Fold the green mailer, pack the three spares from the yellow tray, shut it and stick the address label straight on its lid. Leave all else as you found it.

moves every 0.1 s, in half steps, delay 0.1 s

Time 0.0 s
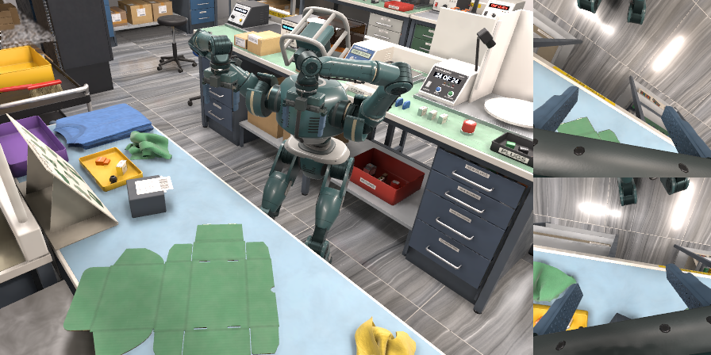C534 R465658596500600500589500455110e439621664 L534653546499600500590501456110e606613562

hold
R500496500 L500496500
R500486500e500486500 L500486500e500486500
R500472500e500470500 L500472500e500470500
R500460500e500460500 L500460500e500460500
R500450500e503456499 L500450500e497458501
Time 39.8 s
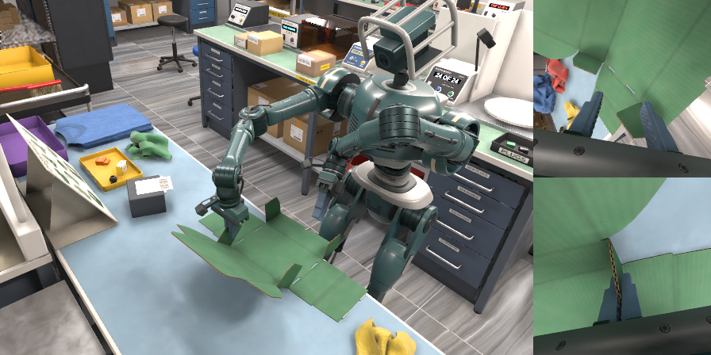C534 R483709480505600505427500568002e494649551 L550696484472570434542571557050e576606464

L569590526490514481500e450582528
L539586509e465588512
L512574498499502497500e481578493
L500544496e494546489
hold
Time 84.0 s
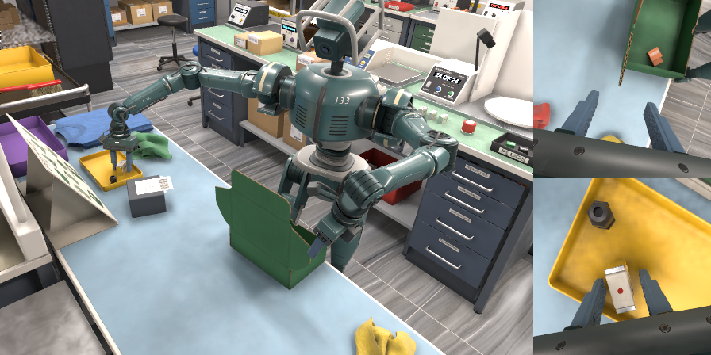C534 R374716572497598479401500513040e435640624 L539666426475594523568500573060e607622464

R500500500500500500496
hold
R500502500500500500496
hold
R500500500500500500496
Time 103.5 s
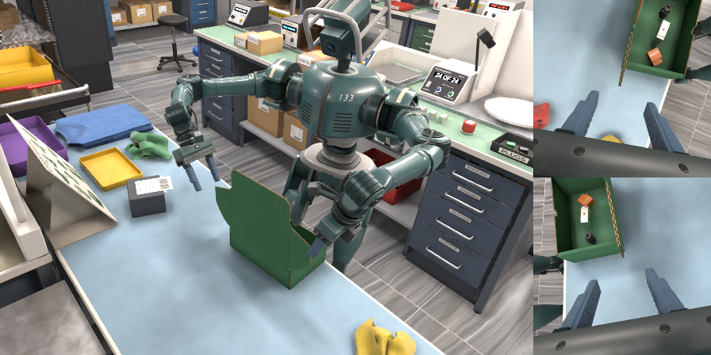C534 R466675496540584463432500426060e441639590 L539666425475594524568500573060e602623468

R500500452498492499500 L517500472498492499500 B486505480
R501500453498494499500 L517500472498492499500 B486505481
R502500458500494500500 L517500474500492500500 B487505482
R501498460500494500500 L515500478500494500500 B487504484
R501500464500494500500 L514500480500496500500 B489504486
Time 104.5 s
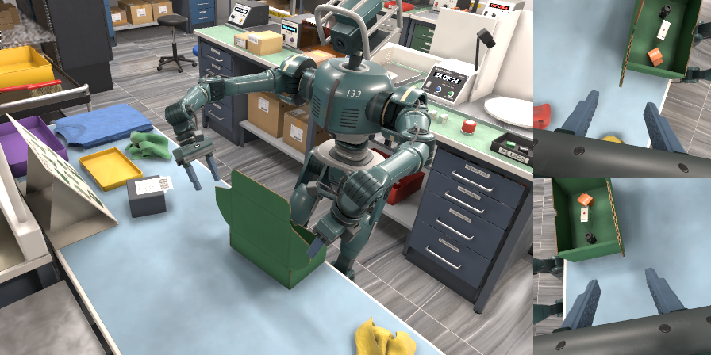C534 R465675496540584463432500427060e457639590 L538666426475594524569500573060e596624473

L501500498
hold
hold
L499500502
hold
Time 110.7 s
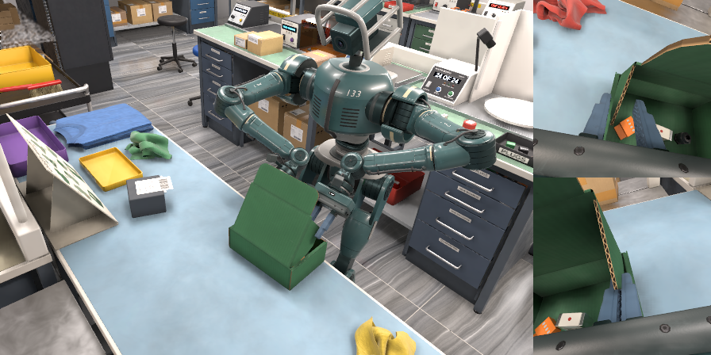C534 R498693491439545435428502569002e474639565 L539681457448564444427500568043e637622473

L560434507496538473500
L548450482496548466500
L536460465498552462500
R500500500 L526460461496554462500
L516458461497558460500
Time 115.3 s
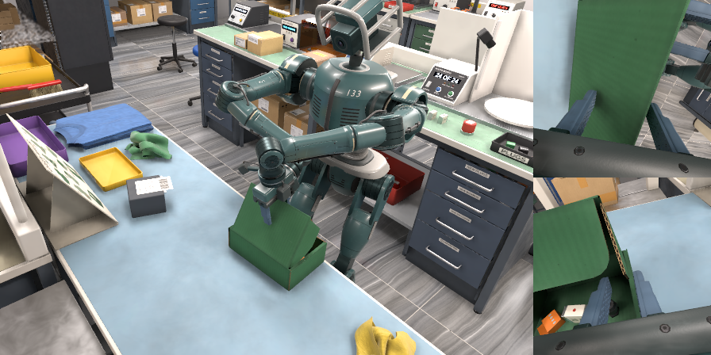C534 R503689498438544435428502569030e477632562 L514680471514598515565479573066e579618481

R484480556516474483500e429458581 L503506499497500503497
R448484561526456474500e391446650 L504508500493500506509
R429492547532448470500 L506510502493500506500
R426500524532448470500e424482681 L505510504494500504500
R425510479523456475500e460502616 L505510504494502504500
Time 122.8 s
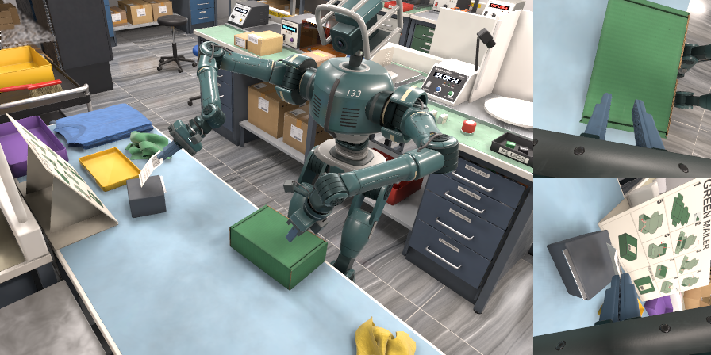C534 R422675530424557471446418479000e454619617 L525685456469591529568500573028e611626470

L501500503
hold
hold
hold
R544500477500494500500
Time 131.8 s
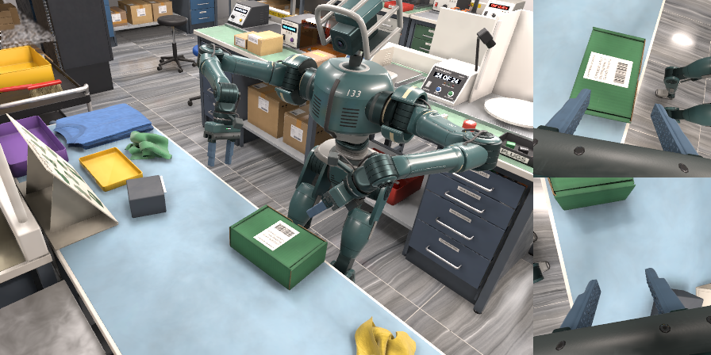C534 R471674522493594466433470432060e454620613 L541666462451579537566506575080e637625472

R500500500
hold
R499500502
hold
hold
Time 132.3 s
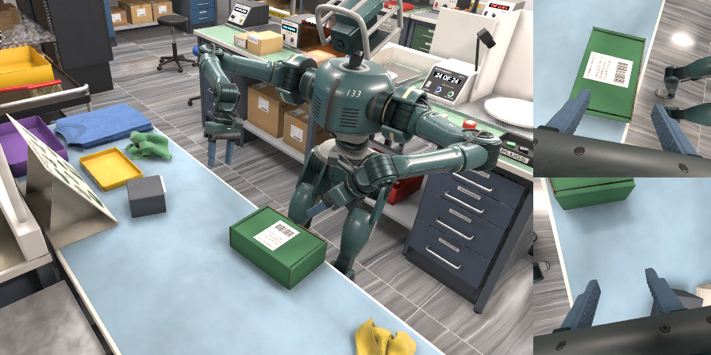C534 R471674523493594466433470432060e454620613 L541666462451579537566506575080e637624472

hold
hold
hold
hold
hold
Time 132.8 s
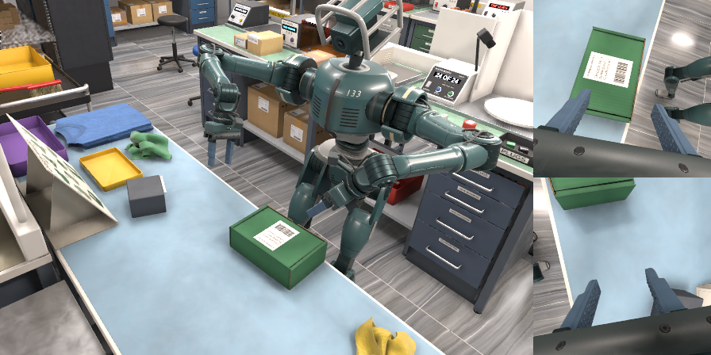C534 R471674523493594466433470432060e454620613 L541666462451579537566506575080e637624472

done
